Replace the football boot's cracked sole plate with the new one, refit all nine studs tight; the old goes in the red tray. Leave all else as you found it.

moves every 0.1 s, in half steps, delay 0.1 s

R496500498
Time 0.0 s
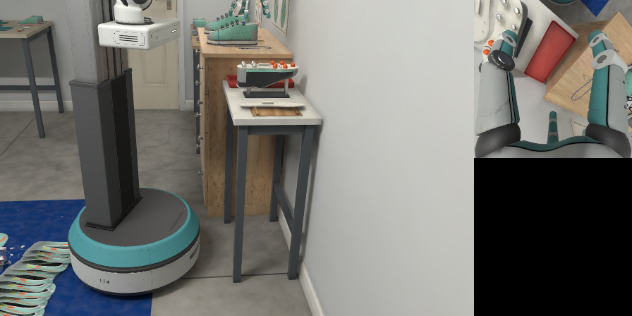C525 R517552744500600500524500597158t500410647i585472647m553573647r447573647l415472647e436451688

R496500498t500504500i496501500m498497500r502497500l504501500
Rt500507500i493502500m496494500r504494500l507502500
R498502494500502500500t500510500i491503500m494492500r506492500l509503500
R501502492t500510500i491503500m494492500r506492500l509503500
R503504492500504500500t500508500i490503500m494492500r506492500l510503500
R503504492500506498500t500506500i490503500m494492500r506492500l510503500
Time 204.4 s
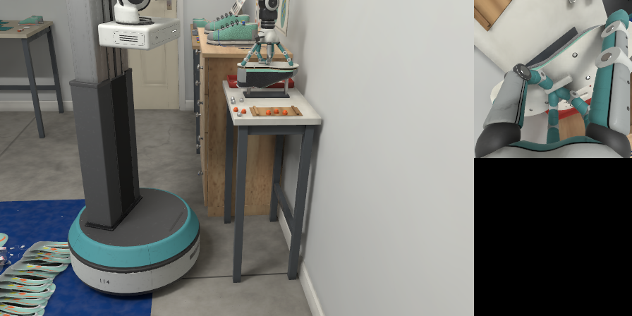C525 R535599705502600494489507599010t500486633i605465636m506511633r493511632l398467638e461466684

R496510498
R496508498
Rm500487491r498491495
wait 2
Rt500507494i497501502m499494496r500496498l503501502
R498500498500500500500t500501500i500501500m499500500r501500500l501500500
Rt500499500i500500501m500501500r500501500l501500500
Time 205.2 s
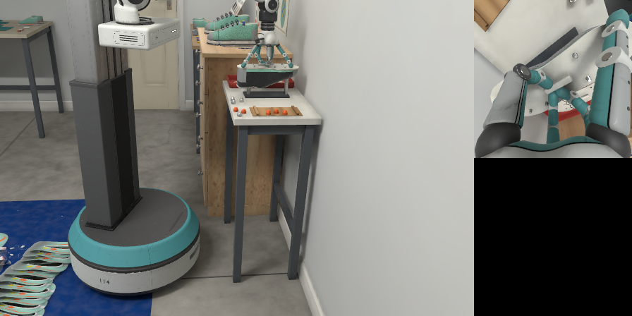C525 R535601704502600493489507599011t500486633i605465636m506511633r493511632l398467638e462467684

Ri499500501m501501500r499501500l500500501
Rt500499499i499500501l501500501
R496502500t500499499m501501500r499501500l501500501
Rt500495499i500499500m503504500r497504500l500500499
Rt500493499i505499496m505506500r496505500l496499497
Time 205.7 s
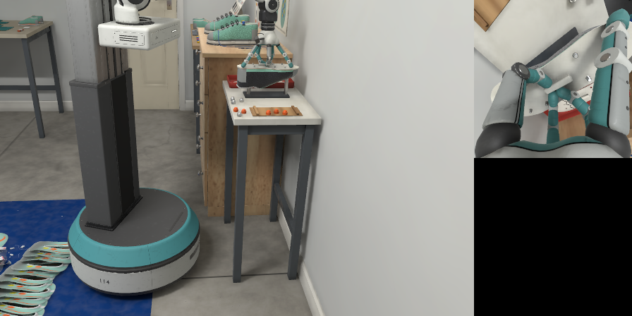C525 R535601705502600493489507599014t500483633i605465636m508512633r492512632l398466638e462467684

Rt500495499l492498494
Rt500499500i504500497l491497493
Ri504499496m503502501
Rm502502501r499501501l497499497
Ri503499497m502502501
Ri503499497
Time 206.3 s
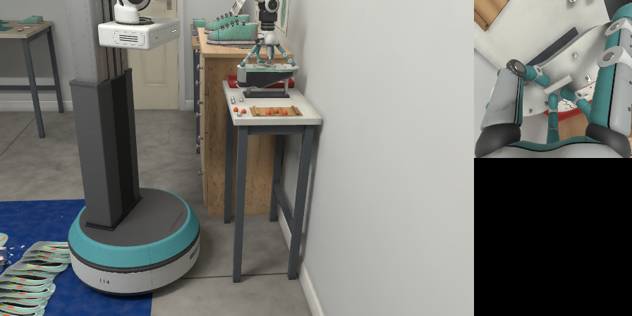C525 R535601705502600493489507599026t500479633i610464632m512517632r488517632l389463630e462467684

Rl498500498
R498498498i504499496l497499497
R498494498m501501501
R496488498m500500501
R496478498502500500500m499499500
R496462498504500500500
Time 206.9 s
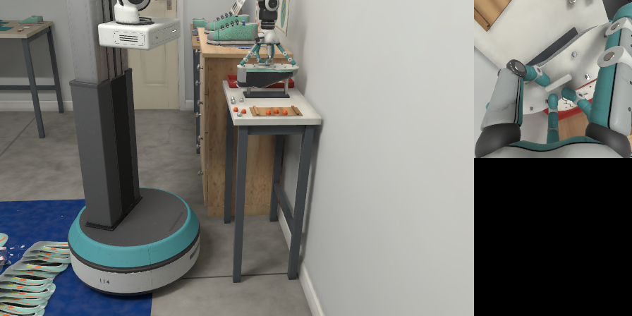C525 R535598705502600494489506599027t500479633i611464631m513518633r488517633l389464631e461465684

R496444496506500500500
R487446485
R472462472504500502500
R468480468506498502500
R472492470
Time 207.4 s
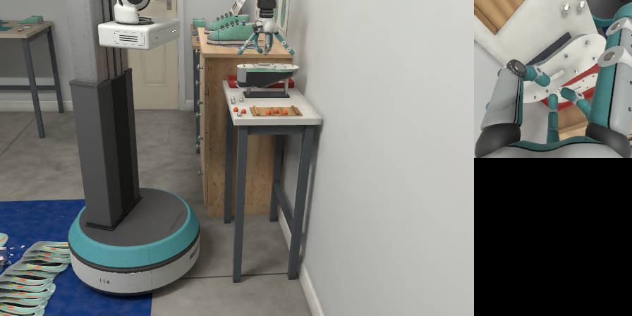C525 R531587701501600498489502599026t500479633i611464631m513518633r488517633l389464630e454459680

R481498481504500500500
R491502491
hold
hold
hold
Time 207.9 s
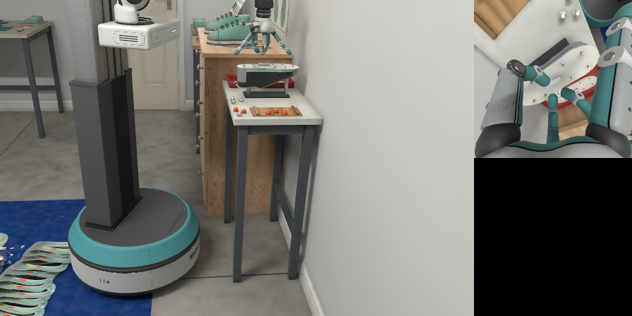C525 R529587698500600500489500599026t500479633i611464631m513518633r488517633l389463630e452456677

Rt500497502i502499498m501502502r498502502l499500499
Rt500483512i495501504m510513512r490514512l506502505
Rt500458517i485505510m525534517r475534517l515505511
Rt500446512i479507513m532543512r468544512l521507513
R496500498t500454502i482506509m528538502r472538502l517506509
Rt500471496m518526496r482525496l509503503
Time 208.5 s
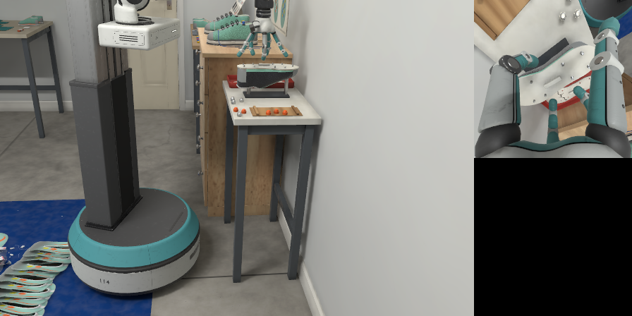C525 R529587698500600500489500599103t500439650i595469643m534547650r466547650l405469643e452456677

hold
Rm504506498r496506498
hold
Rt500505500i498500500m499498500r501499500l501500500
Rt500511500i495502500m497495500r503495500l505502500
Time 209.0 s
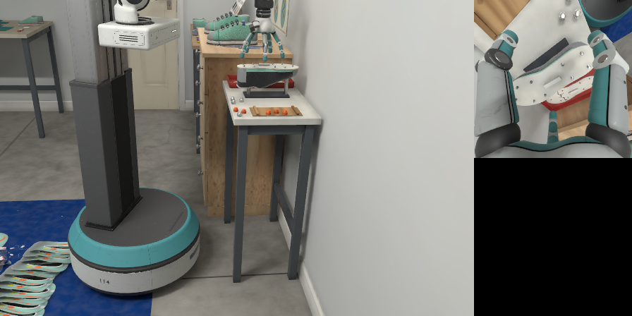C525 R529587698500600500489500599158t500410646i585472646m552573647r448572647l415472646e452456677

R496500498500498502500t500513500i492503500m495493500r505493500l508503500
Rt500510500i491503500m495492500r506492500l509503500
R494500496500498500500t500506500i490503500m494492500r506492500l510503500
R494500494500496498500t500504500i490503500m494492500r506491500l510503500
R492500493500494500500t500504500i490503500m494491500r506491500l510503500
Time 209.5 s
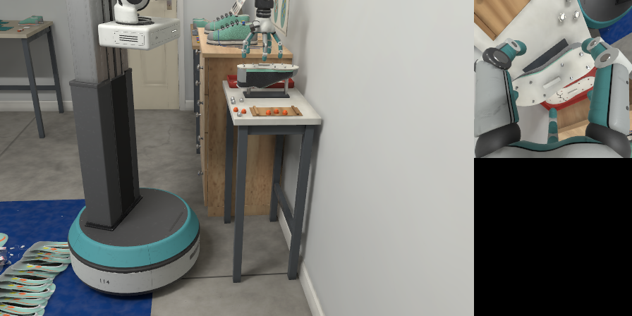C525 R528587697500600500488500599136t500426647i574476647m545562647r455562647l426476647e452456677

R492502493500492500500t500504500i490503500m494491500r507491500l510503500
R492502493500492500500t500506500i489503500m493491500r507491500l511503500
R491502491500490500500t500507500i489504500m493491500r507491500l511504500
R489502489500490500500t500508500i489504500m493491500r507491500l511504500
R489502489500490500500t500508500i489504500m493491500r507491500l511504500
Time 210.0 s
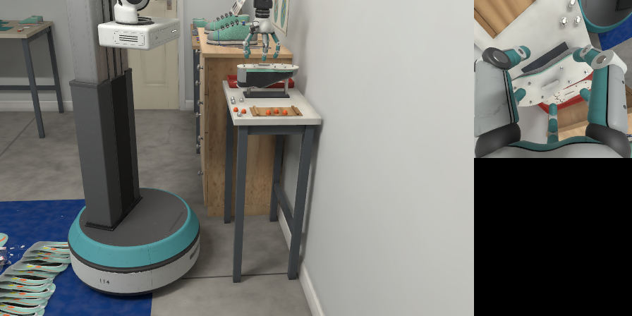C525 R527587696500600500480500598108t500434647i558481647m536549647r465549647l442481647e451456676

R489502489500488500500t500508500i489503500m493491500r507491500l511503500
R489502489500486500500t500508500i489503500m493491500r507490500l511503500
R487502487500484498500t500509500i489504500m493490500r507490500l511504500
R487500487500484498500t500510500i489504500m493490500r507490500l511504500
R485500485500484500500t500511500i489504500m493490500r507491500l511504500
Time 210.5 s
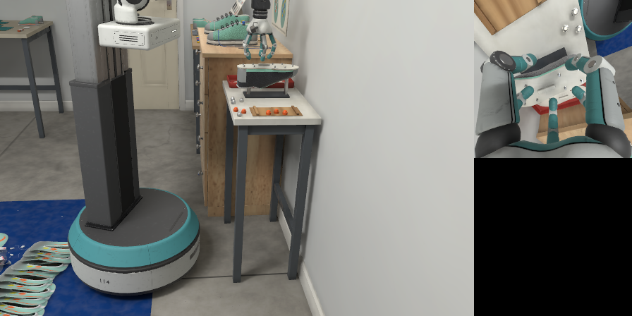C525 R525587693500600500468500595077t500447647i541486647m525535647r475535647l458486647e449455675

R483502485500482500500t500511500i489504500m493490500r507491500l511504500
R483504485500480500500t500511500i489504500m493491500r507491500l511504500
R483504483500480500500t500511500i488504500m493491500r507490500l511504500
R483502483500478500500t500511500i494502499m496495499r503494499l506502499
R481502483500478500500t500511500i494502499m497495499r503495499l506502499
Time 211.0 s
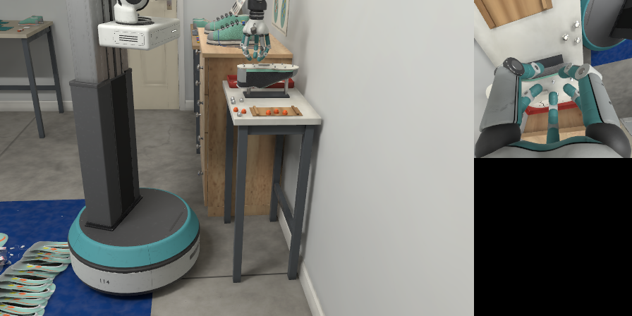C525 R521588690500600500452500588042t500464647i525492647m515521647r485521647l474492647e447453674

R479504481500478500500t500510500l505501500
R481504481500476500500t500503499i496501498m497496498r503496498l504501498
R483502483500478500500t500511494i482505491m489484491r511485491l518505491
R483502483500480500500t500503500i499500500m500500501r500500501l501500500
R483502483500480500500i504499503
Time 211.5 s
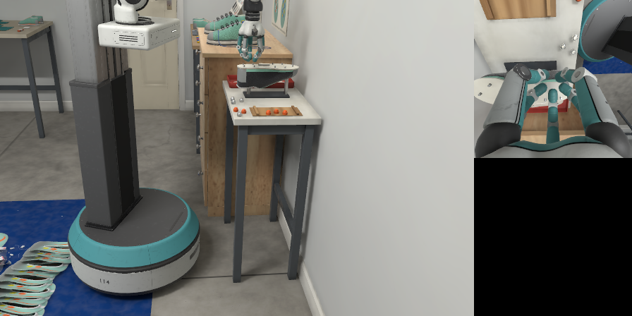C525 R516588685500600500433500574013t500481644i512496642m507510643r493509643l488496642e445451671

R483502485500480500500t500499503r495507504
R485502485500482500500t500506497i491503496m494492495r506493495l509503496
R485502485500484500500t500501500i501499500m501501500r499501500l498500500
R487502487500486500500i503499501l497499501
R489502489500486500500
